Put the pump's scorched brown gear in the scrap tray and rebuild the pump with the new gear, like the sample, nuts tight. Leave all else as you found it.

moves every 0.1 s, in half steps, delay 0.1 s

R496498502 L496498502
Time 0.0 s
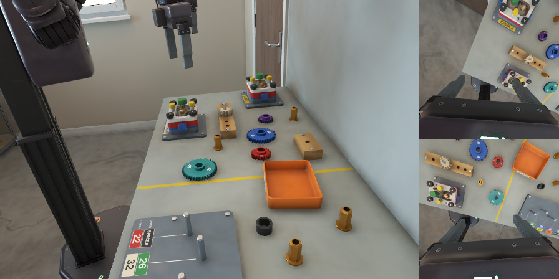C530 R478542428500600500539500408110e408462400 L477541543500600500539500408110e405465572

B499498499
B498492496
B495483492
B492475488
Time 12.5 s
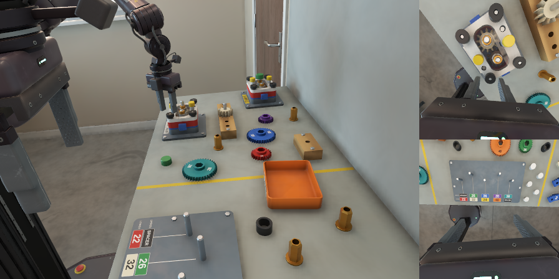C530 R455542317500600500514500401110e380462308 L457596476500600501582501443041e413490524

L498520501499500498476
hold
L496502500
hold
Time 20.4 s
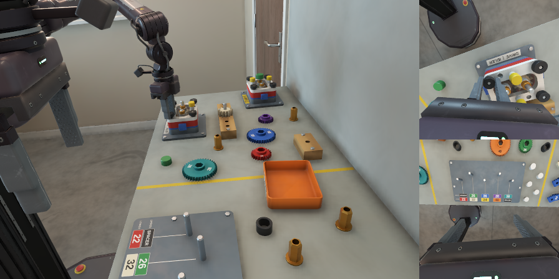C530 R455542317500600500514500401110e380462308 L457599476499600500506500600026e414501528

L498498501502382499500e500514504
L498498501502382499500
L498498501502382499500e504498495
L499498503502382499500e503490496
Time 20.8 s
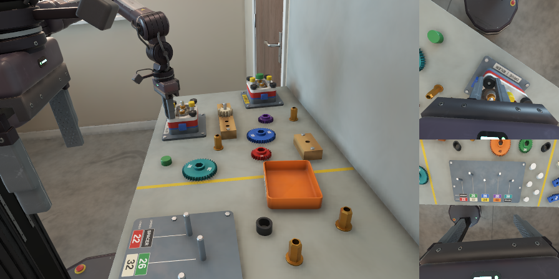C530 R455542318500600500514500401110e380462308 L457599476499600500433500574026e413503529

L499498503502382499500
L499498503502382499500e502500499
L499498503500382500500e503494496
L497498504500384500500
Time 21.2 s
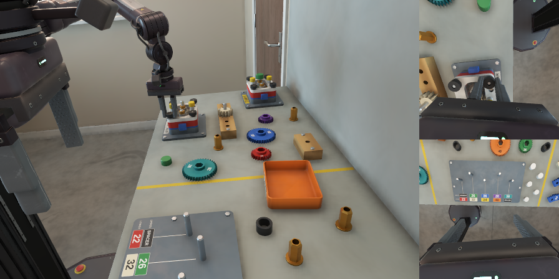C530 R455542317500600500514500401110e380462308 L457599476500600499400500494026e413503529

L496498502501384502500e504502498
L496498502501382502500e504492495
L496498502500382500500
L496498502500382500500e502508499
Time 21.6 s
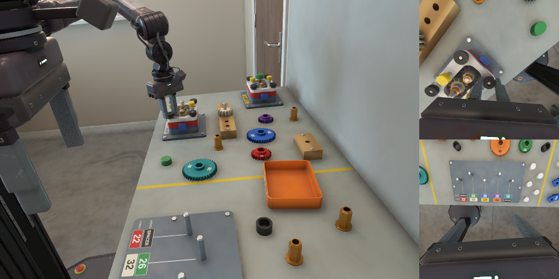C530 R455542317500600500514500401110e380462308 L457599476500600500442500418026e413504529

L496498502500382500500e503492496
L496498502500390500510
L496498502500432500508
Le504498495
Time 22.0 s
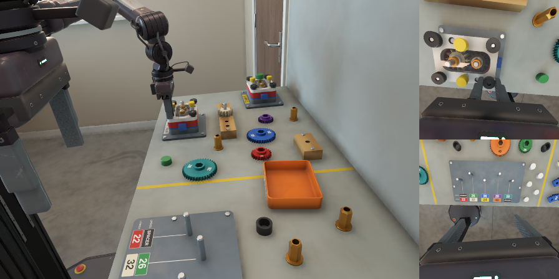C530 R455542317500600500514500401110e380462308 L457599476500600500512500401026e413504529

hold
L498500501500500500500
hold
L498500501
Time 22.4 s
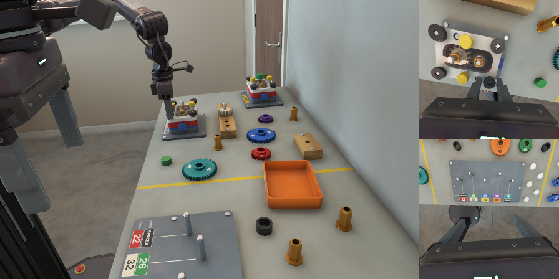C530 R455542317500600500514500401110e380462308 L457599476500600500514500401034e413503529

hold
hold
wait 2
L498498501500550500500
L498498501500600500500e503486494
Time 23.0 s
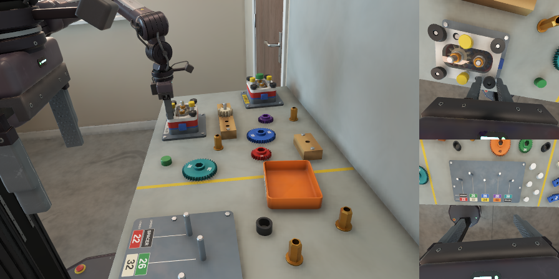C530 R455542317500600500514500401110e380462308 L457599476500600500498500400034e413503529

L498498501500616500500
L498498501500616500500
L498500501500618500500e504482491
L498500501500618500500
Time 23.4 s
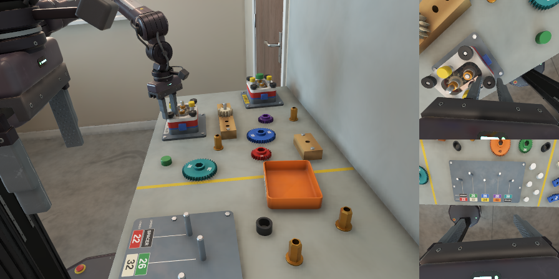C530 R455542317500600500514500401110e380462308 L457599476500600500421500438034e413499528

L496498502500618500500e502480492
L496498502500618500500
L498498501500618500500e505480488
L498500501500618500500e503490494
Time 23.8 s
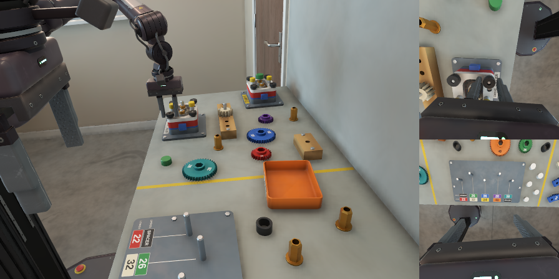C530 R455542317500600500514500401110e380462308 L457599476500600500406500534034e414495526

L498498501500616500500
L498500501500616500500
L498498501500618500500e503508501
L496498502500618500500
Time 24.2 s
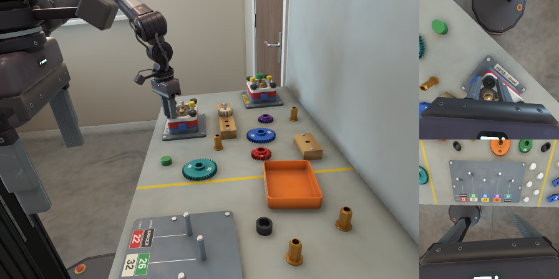C530 R455542317500600500514500401110e380462308 L457598476500600501458499591034e414495525

L496500502498616501500
L498500501498618501500e502502499
L498498501500618500500
L498498501500616500500e503504501
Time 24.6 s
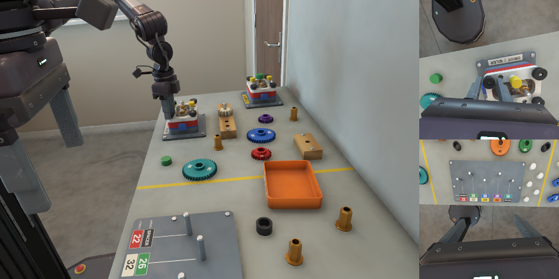C530 R455542317500600500514500401110e380462308 L457599476499600501545500589034e414494525

L498498501500618500500
L498500501500618500500
L498500501499618498500e499506503
L496500502498608501483
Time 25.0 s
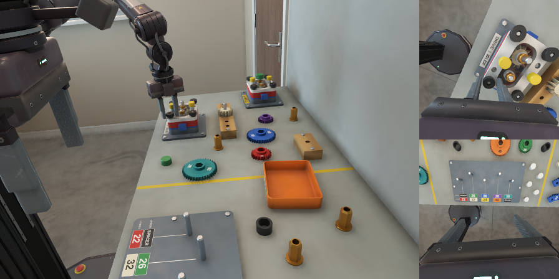C530 R455542317500600500514500401110e380462308 L457599476500600500599500511034e414495525

L497500504500566500500
L498498501500524500500
hold
hold
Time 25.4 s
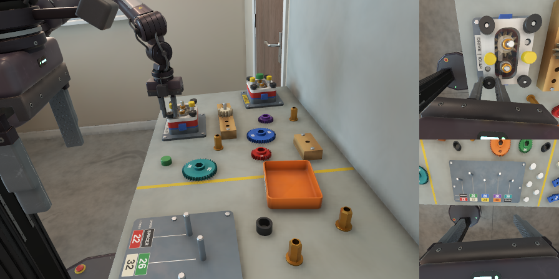C530 R455542317500600500514500401110e380462308 L457599476500600500600500490025e414494525

hold
L498498501500492500500
L498498501500450500500
L498498501500404500500
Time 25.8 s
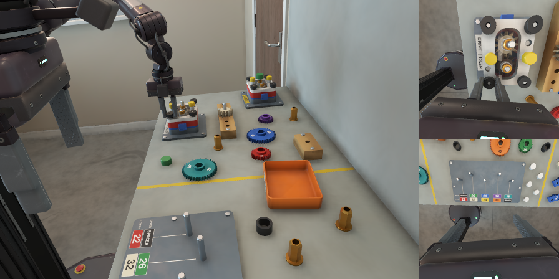C530 R455542317500600500514500401110e380462308 L457599476500600500600500507025e414495526

L498498501500386500500
L498498501500384500500e502518504
L498498501500382500500
L498498501500382500500
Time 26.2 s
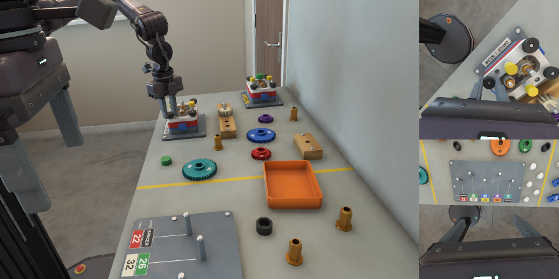C530 R455542317500600500514500401110e380462308 L457599476500600500558500582025e414500528

L498498501500382500500e503514501
L498498501500384500500
L498498501500382500500
L498498501500382500500e501512502
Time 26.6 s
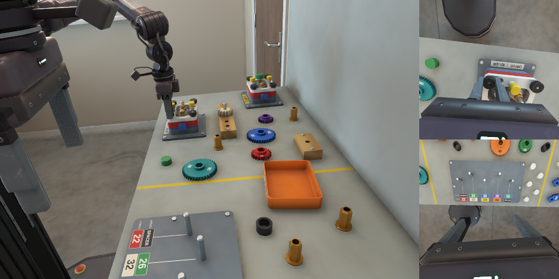C530 R455542317500600500514500401110e380462308 L457599476499600500472500596025e413504529

L499498503500382500500e503494496
L499498503500382500500
L499498503500384500500e502506499
L499498503500384500500e503490494
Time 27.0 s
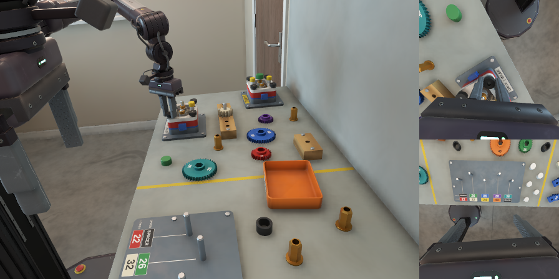C530 R455542317500600500514500401110e380462308 L457598476500600499404500528025e413504529

L499498503500382500500
L497498504500382500500e502508499
L497498504500382500500e503498496
L497498504500382500500e503490494
